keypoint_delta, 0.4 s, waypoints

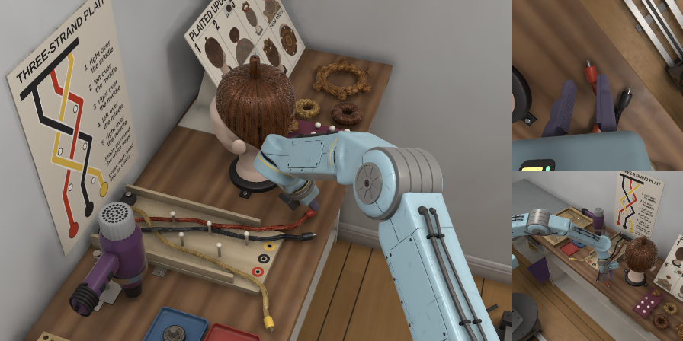R 102 1005 947, 35 90 27, 64 -1 -77, 27. Camera 1056, -1 69 72, 100 1 0

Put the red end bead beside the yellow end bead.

R507535499493499503498500506
